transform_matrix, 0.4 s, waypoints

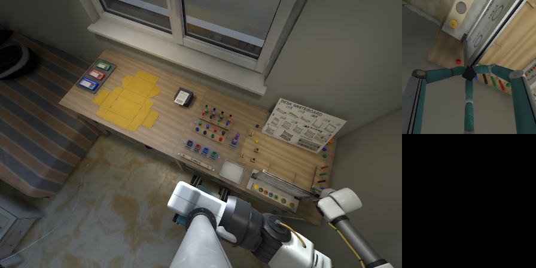R 317 -535 247, 18 -19 -97, 98 2 18, 19, tips 0 -14 200, 14 9 200, -15 9 201. Base. Camera 23 11 1255, 33 16 -93, 42 -91 -1
matrix: 0.010 0.983 0.182 0.317 0.982 0.025 -0.187 -0.535 -0.189 0.181 -0.965 0.247; gripper: 0.019; thumb: 0.000 -0.014 0.200; index: 0.014 0.009 0.200; middle: -0.015 0.009 0.201
base: 0.000 0.000 0.000

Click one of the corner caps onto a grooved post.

matrix: 0.006 0.987 0.158 0.321 0.988 0.019 -0.152 -0.540 -0.153 0.157 -0.976 0.245; gripper: 0.005; thumb: 0.000 -0.010 0.199; index: 0.001 0.004 0.196; middle: -0.002 0.004 0.197
